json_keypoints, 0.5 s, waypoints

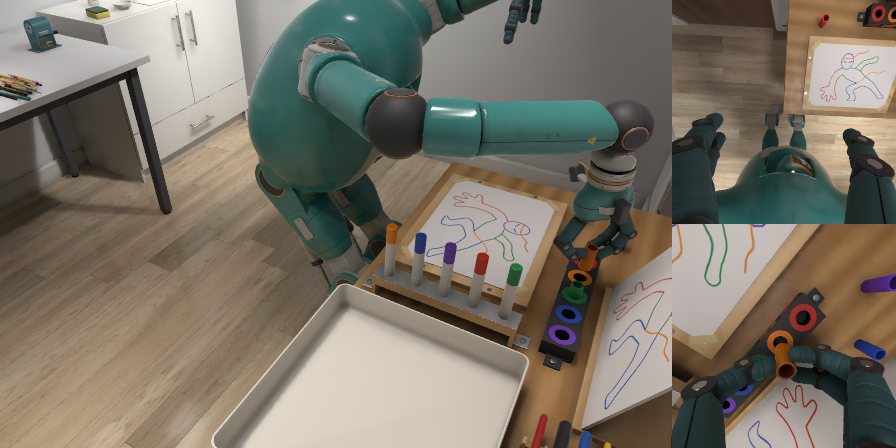R 616 -289 876, 7 7 -100, 70 70 10, 10, tips 0 -15 129, 12 12 130, -12 13 130. L 372 23 1128, 0 0 -100, 0 -100 0, 126, tips 0 75 145, 12 -74 147, -12 -74 147. Base. Camera 594 -1041 1424, -42 68 -60, 86 51 -1
{"right": {"points": [608.2, -298.3, 995.4, 605.5, -300.2, 874.5, 627.0, -278.8, 877.5], "thumb": [0.0, -14.9, 128.8], "index": [11.5, 12.3, 130.5], "middle": [-11.5, 13.0, 130.3]}, "left": {"points": [371.6, 23.4, 1247.6, 371.7, -49.7, 1127.6, 371.5, 96.4, 1127.5], "thumb": [0.0, 75.1, 145.4], "index": [11.5, -74.0, 146.6], "middle": [-11.5, -74.0, 146.6]}, "base": [0.0, 0.0, 0.000]}

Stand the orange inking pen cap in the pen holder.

{"right": {"points": [607.4, -298.9, 981.8, 608.4, -297.2, 861.4, 622.5, -283.1, 863.3], "thumb": [0.0, -10.2, 126.7], "index": [11.5, 8.3, 128.5], "middle": [-11.5, 9.0, 128.3]}, "left": {"points": [371.0, 23.0, 1247.9, 371.0, -50.0, 1127.9, 371.0, 96.1, 1127.9]}, "base": [0.0, 0.1, 0.000]}
